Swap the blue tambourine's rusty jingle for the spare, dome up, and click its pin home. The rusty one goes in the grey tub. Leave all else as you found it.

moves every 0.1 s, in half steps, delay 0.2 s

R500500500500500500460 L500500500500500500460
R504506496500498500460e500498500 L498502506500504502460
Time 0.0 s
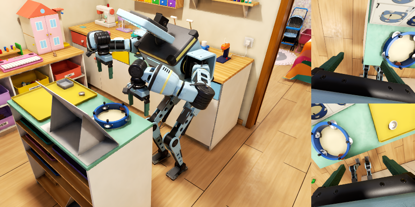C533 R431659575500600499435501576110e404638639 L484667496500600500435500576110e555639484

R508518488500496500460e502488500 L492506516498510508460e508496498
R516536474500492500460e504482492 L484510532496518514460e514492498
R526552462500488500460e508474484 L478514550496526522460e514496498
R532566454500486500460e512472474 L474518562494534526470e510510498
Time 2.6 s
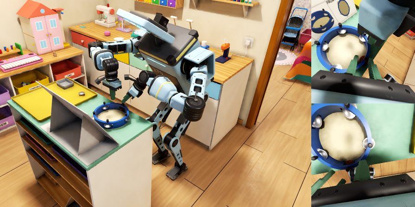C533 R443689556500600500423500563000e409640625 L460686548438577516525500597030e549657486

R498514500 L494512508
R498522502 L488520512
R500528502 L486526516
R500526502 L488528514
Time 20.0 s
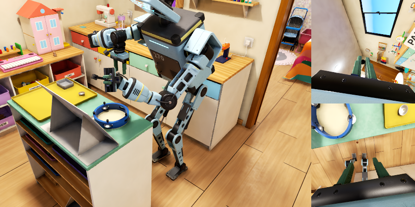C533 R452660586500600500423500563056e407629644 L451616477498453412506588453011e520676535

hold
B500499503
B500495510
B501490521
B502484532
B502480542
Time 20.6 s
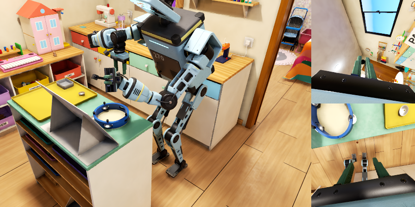C533 R452660585500600500421500562056e405629641 L453616476500453412507588453011e522676536

B502476551
B503472560
B504468566
B504466571
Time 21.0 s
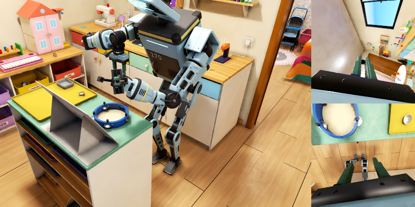C533 R451660580500600500414500550056e397629628 L468616472512453412513588455011e528676541

B505465575
B505464576
B505464575
B504465573
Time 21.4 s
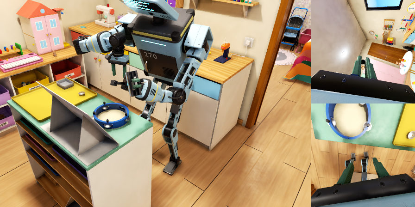C533 R452660571500600500405500530056e389629605 L492616470530453417523588459011e536676550

B504467571
B504469566
B503472560
B503476552
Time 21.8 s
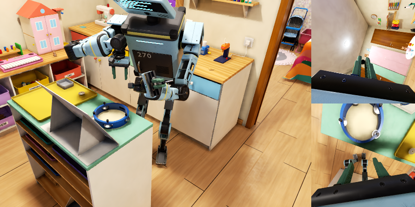C533 R455660563500600500400500509056e386629583 L516616473548453426531588465011e541676561

B502480543
B501485531
B501490521
B500495510
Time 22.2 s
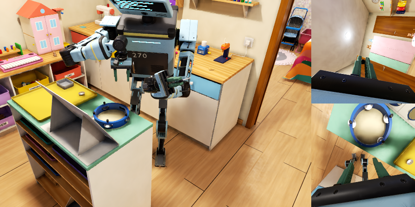C533 R458660558500600500400500494056e386629569 L532616477558453434536588470011e544676568

B498499507
B493500513
B487498525
B480497537
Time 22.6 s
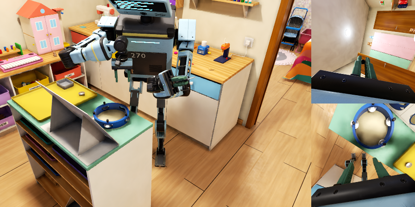C533 R459660557500600500400500490056e387629566 L535616479561453436537588471011e544676569

B475496548
B470495557
B467494565
B464493571
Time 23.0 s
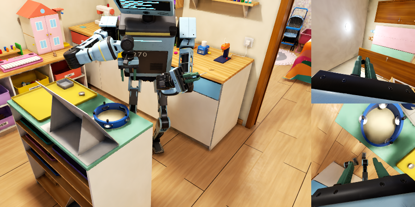C533 R470660563500600500402500478056e399629563 L556616495568453444541588476011e554676589

B462493573
B460493576
B461493576
B462493574
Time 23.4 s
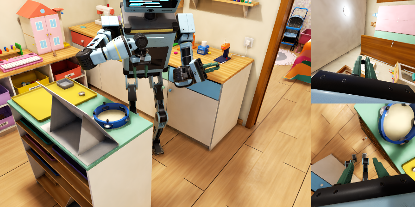C533 R487660576500600500410500457056e418629561 L585616529579453460545588485011e564676621

B465494569
B468495563
B472496555
B476496546
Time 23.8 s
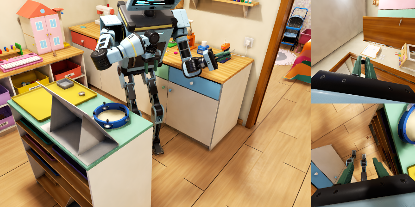C533 R501660594500600500421500438056e437629563 L607616569586453478547588495011e566676653

B481497536
B487498525
B494499513
hold
